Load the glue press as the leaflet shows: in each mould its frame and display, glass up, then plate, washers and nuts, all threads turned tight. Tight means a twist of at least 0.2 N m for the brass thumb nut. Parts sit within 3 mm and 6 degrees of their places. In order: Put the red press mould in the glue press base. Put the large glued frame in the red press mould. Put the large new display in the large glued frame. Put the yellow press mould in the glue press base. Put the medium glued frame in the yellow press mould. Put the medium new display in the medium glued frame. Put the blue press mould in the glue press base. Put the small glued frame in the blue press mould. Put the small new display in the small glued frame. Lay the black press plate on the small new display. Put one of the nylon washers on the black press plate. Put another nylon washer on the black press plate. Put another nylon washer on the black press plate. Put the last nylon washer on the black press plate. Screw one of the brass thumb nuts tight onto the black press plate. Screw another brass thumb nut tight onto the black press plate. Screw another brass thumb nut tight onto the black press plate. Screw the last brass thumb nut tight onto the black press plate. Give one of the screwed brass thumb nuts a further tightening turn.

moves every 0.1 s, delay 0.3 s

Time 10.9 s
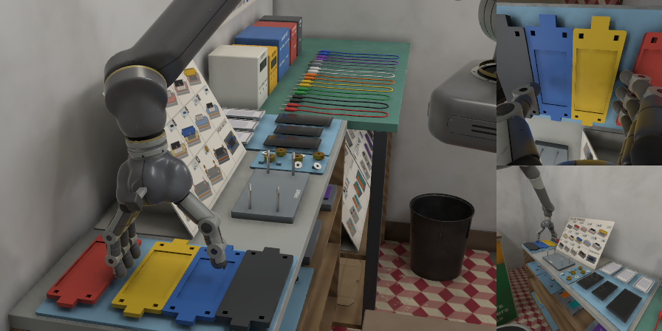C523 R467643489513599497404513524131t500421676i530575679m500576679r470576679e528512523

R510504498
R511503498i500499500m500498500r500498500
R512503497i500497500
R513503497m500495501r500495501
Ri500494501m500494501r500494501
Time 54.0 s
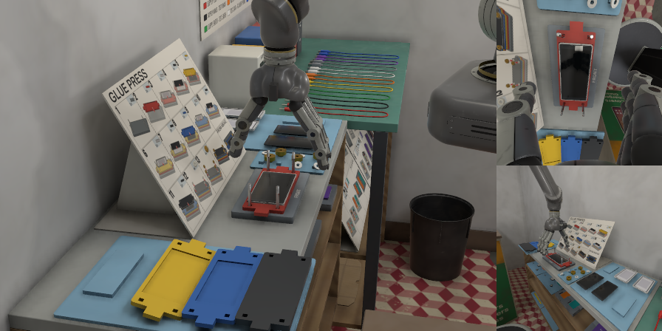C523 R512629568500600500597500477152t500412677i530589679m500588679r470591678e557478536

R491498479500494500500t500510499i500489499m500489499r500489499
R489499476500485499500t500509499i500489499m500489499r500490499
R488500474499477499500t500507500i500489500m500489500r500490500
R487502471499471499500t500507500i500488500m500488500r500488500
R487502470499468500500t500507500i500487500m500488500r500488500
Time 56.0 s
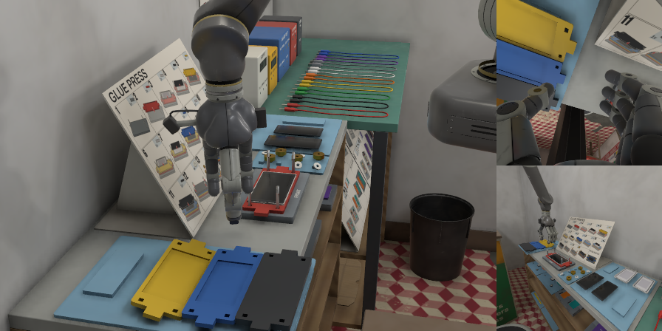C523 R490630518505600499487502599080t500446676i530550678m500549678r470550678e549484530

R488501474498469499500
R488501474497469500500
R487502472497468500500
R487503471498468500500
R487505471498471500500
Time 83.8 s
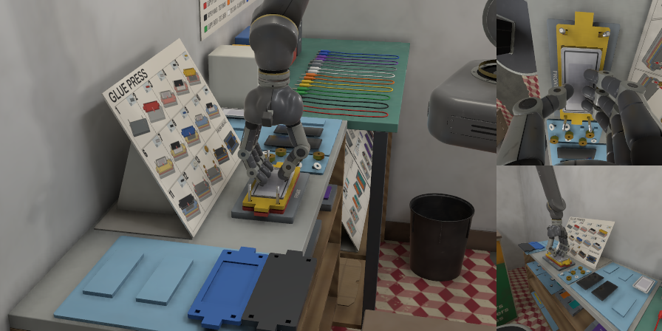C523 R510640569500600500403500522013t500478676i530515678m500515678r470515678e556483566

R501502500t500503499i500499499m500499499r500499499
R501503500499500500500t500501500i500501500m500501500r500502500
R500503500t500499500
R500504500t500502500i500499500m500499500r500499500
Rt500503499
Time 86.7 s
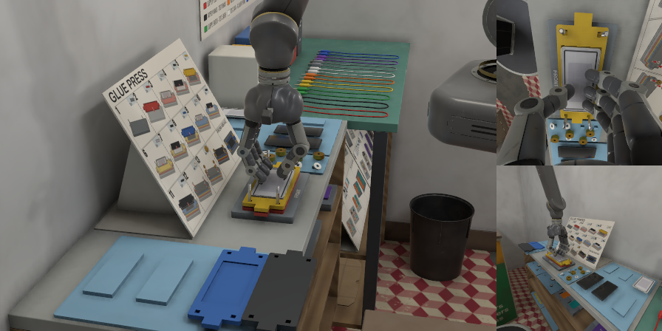C523 R510638569500600500403500523017t500479676i530520678m500519678r470519678e557482566

R500489500i500518500m500519500
R500490500m500512499
R500491500
R500494500r500501500
R500496500
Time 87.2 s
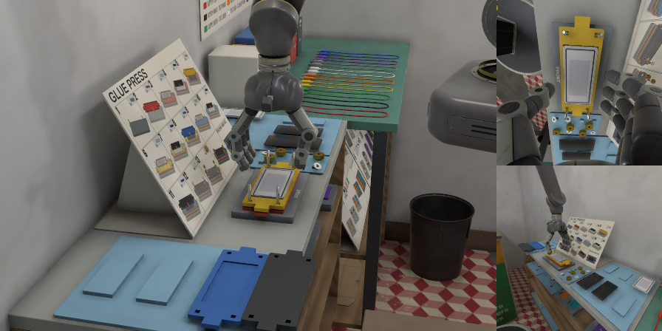C523 R510632569500600500403500523086t500444676i530554679m500553679r470555678e562479565

R500497500
hold
hold
hold
R500503500t500509500i500492500m500492500r500492500
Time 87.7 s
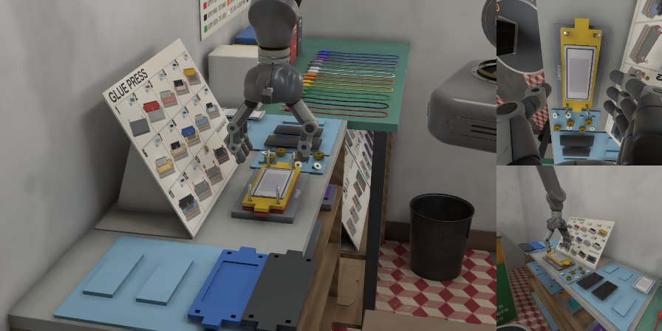C523 R510629569500600500403500523095t500440676i530558678m500558678r470559678e564477564

R500505500t500512500i500489500m500488500r500488500
R500506500i500489500m500488500r500488500
R500506500t500509500i500488500m500488500r500488500
R500506500t500511500i500488500m500488500r500488500
R500506500t500511500i500488500m500488500r500488500
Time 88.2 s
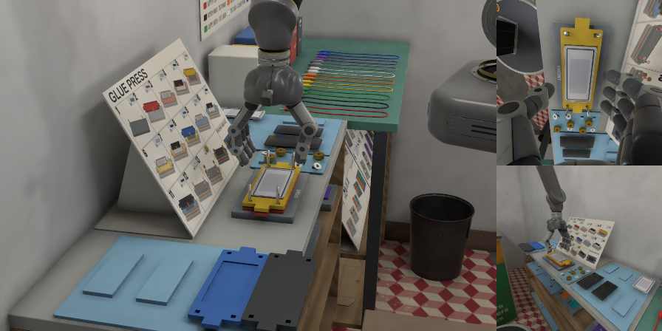C523 R510630569500600500403500523079t500448676i530550678m500550678r470550678e563478564

R500506500t500512500i500487500m500488500r500488500
R500506500t500513500i500487500m500488500r500488500
R500506500t500513500i500487500m500488500r500487500
R501506500t500513500i500487500m500488500r500487500
R501506500499500500500t500513500i500492500m500488500r500488500
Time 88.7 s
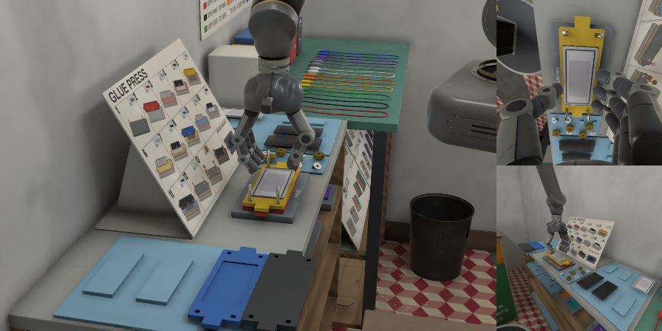C523 R510634569500600500403500523047t500462676i530532679m500533678r470533678e560479565

R500506499t500506500i500493500m500495500r500494500
R499505500500500500500t500507500m500495500r500496500
R500505500t500503499i500497499m500498499r500498499
R500506500t500506498i500496499m500496499r500496499
R501506500t500502500i500499500m500499500r500499500
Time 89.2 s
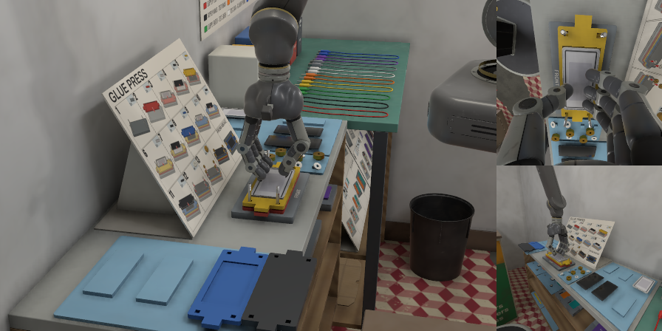C523 R510637569500600499403500523016t500478676i530518679m500518678r470517678e558481566

R500506500
R500506500i500501500
R500505500
R501505500
Rr500501500
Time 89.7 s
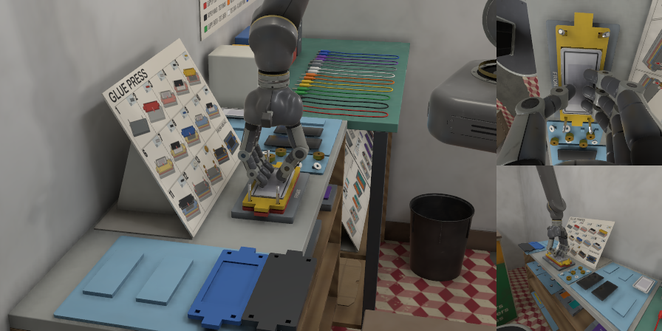C523 R510641569500600499403500523010t500482676i530515678m500515678r470515678e556483566

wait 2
R500505500
hold
R500505499
R499506499r500501501
hold
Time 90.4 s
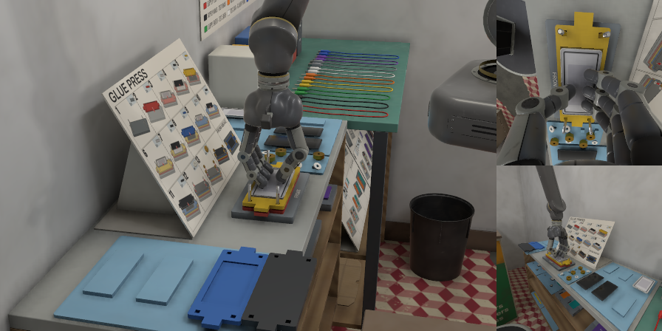C523 R510641569500600500403500523009t500483676i530515678m500515678r470515678e555484566

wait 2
R500505499
R500499500
R501494500
R501494501
Rr500499500
hold
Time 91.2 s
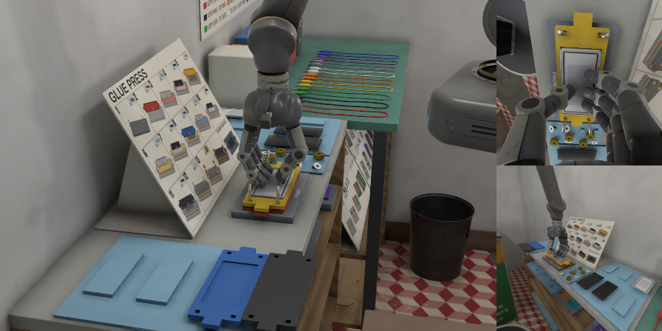C523 R510640569501600500403501523010t500482676i530515678m500515678r470516678e555484566

R500500500
Rt500497500i500504500m500504500r500504500
R500496500t500488500i500512500m500512500r500512500
R500493500t500480500i500517500m500520500r500516500e506496503
R500490500t500476499i500518500m500522500r500524499
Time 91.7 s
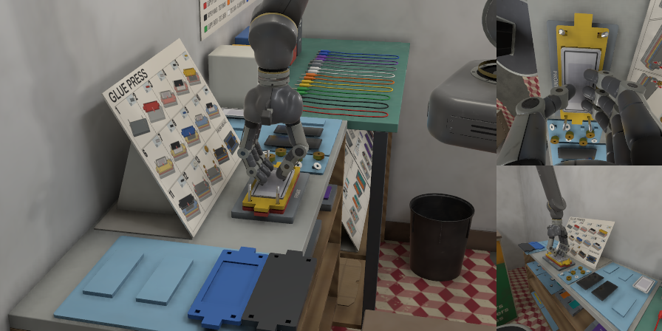C523 R510639569500600499403500523010t500482676i530515678m500515678r470515678e556483566

R500489500t500472500i500521501m500521501r500528500
R500488500t500474499i500524500m500524500r500527499
R500488499i500522500m500519500r500518500
R500490500
R500492500t500495500
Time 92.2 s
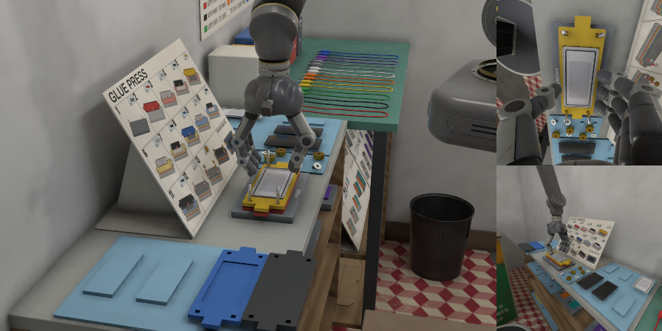C523 R510634569500600500403500523065t500454676i530540679m500542679r470545678e560480567

R500494500
R500495500
hold
hold
R500500500
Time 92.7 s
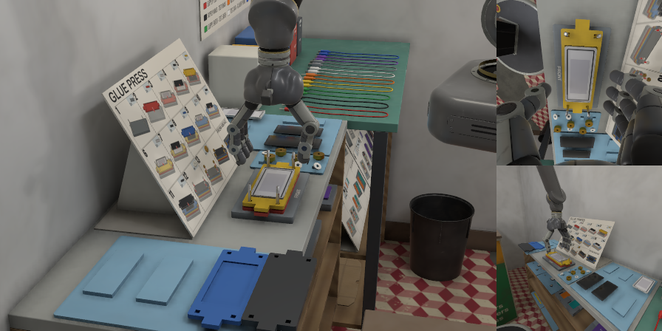C523 R510629569500600499403500523095t500439676i530558678m500558678r470558678e564477565

hold
Rt500505500i500497500m500497500r500496500
R500502501t500513500i500489500m500489500r500488500
R500505501
R501506501i500489500m500489500r500488500
R501506502t500511500i500488500m500488500r500488500
R501506502t500511500i500488500m500488500r500488500
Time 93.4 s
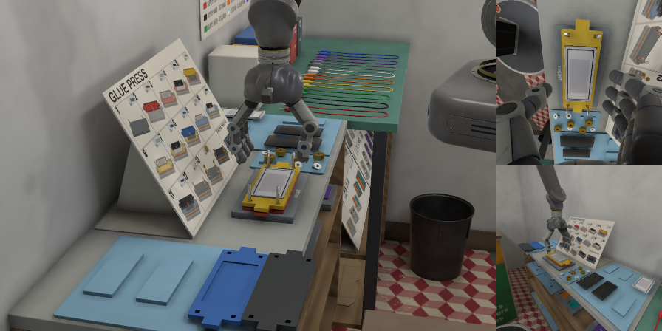C523 R510629569500600499403500523088t500443676i530555678m500554678r470554678e564477565

R500507501t500512500i500488500m500488500r500488500
R500506501t500512500i500487500m500487500r500487500
R500506501t500512500i500487500m500487500r500487500
R500506502t500513500i500487500m500487500r500487500
R500506502t500513500i500487500m500487500r500488500
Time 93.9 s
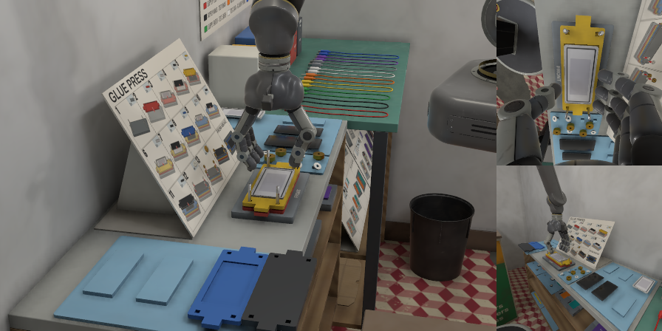C523 R510633570500600499403500523054t500459676i530537679m500536679r470535678e561479567

R500506501t500513500i500494500m500493500r500494500
R501506501t500506499i500494499m500494499r500495499
R501506501i500498499m500498499r500499499
R500506501t500503499i500496499m500496499r500496499
R500506501t500503500i500498500m500499500r500499500
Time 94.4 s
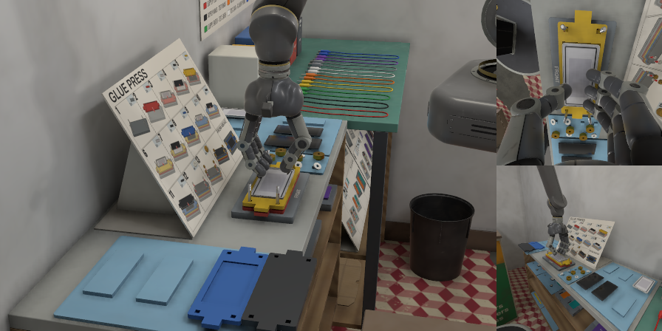C523 R510636570500600499403500523018t500477676i530519679m500518679r470518679e559481568

R501506501t500502500i500499500m500499500
R501506500t500504499i500498500m500498500r500498500
R500506500t500500501i500500501m500501500r500500501
R499505500i500501500m500501500
R500504500t500499501i500501500r500501500
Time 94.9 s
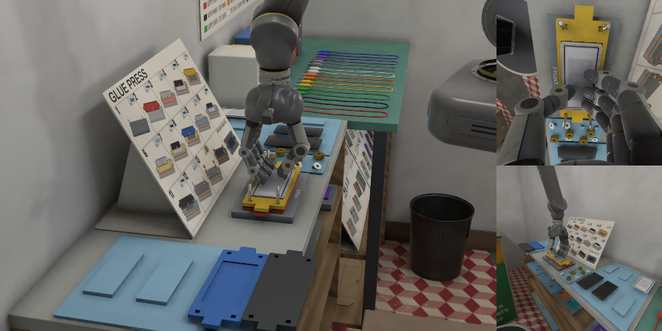C523 R510640571500600499403500523009t500482675i530515678m500515678r470515678e557483568

hold
R500504500r500502500
hold
hold
R500495500t500498501
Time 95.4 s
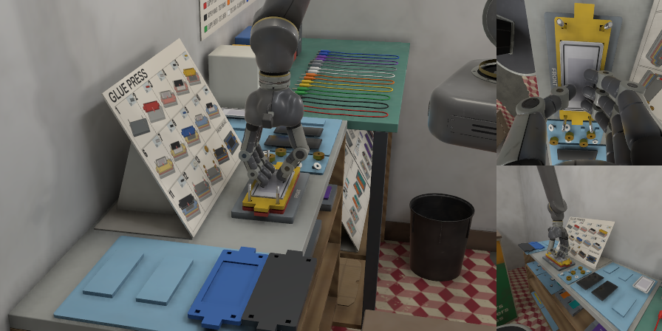C523 R510641571500600500403500523009t500483675i530515678m500515678r470514678e555484568

R500485500
R501474500t500499500
R501470500
R500481500
Rt500501500
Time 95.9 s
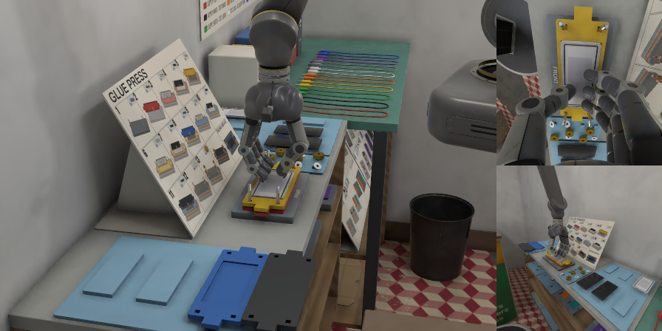C523 R510637571500600499403500523010t500482676i530515678m500515678r470516678e558482568

hold
R500500500
Rt500499500i500501500
Rt500489504i500515504m500511504r500515504
Rt500469508i500549506m500527506r500549507
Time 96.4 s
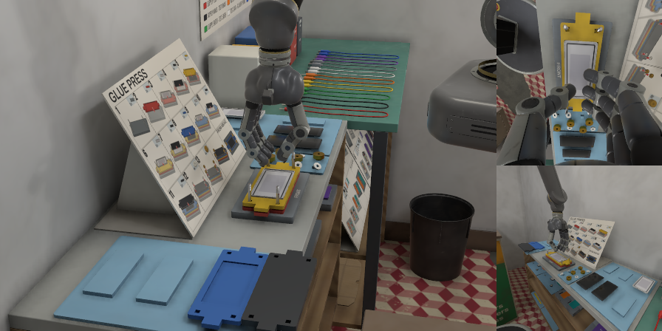C523 R510630571500600499403500523009t500482676i530515678m500515678r470516678e564478566

Rt500445506i500576497m500557504r500576497
Rt500444500i500583481m500559498r500583481
Rt500454493i500554480m500538496r500555479
Rt500472492m500524494r500527485
Rt500484494i500516489r500514489
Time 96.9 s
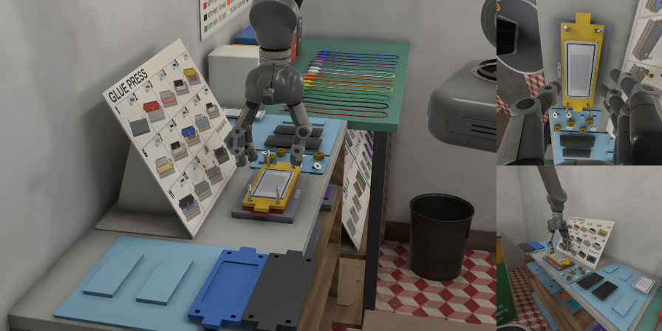C523 R510630571500600499403500523086t500446685i530575683m500556685r470575683e564478566

Rr500512491
R500500501t500500498i500509493m500498499
R502500510500501500500t500509499m500489499
R505499520500503500500t500510499
R507500529500510500500t500510499m500490499
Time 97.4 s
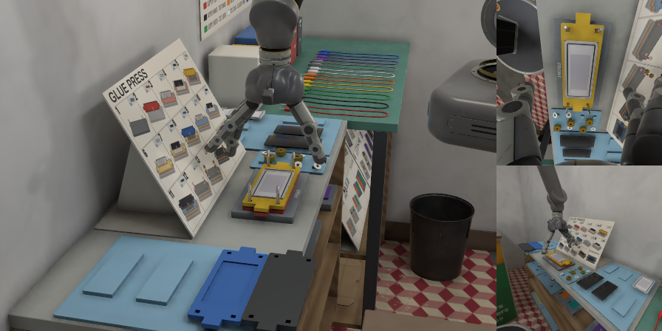C523 R510630571500600499403500523152t500409677i530622659m500589679r470622659e564478566

R508502534500519500500t500508500m500489500
R509504537500526500500t500507500m500488500
R510505539500530500500t500507500m500488500
R510505539499531500500t500507500m500488500
R509504538499531500500t500507500m500488500
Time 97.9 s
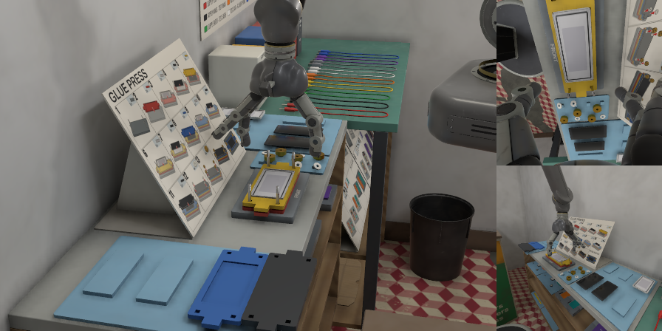C523 R514631585500600499410500543125t500423676i530624658m500572678r470625657e566478571

R508504536500532500500t500507499m500488500
R508503535500532500500t500508499m500488500
R509503536500531499500t500509500m500488495
R509504537500531499500t500510500m500488489
R509505539500531500500t500510500m500494492
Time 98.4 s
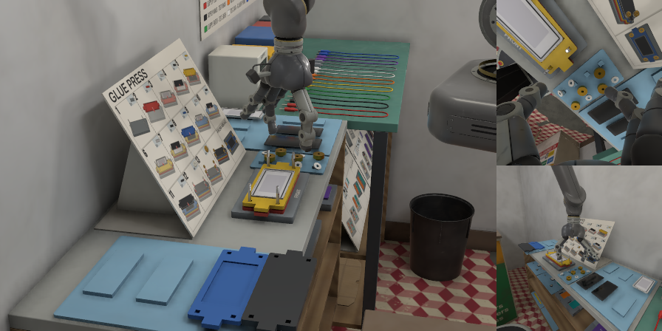C523 R519633606500600498452502588096t500433676i530624658m500553678r470625657e566481578

R509506540500530500500t500510500m500496493
R509508537500525500500t500509499m500498495
R507509531500519500500t500512492
R505512521500510500500t500512488e498512515
R503514511t500507496m500497499r500499501e498511513
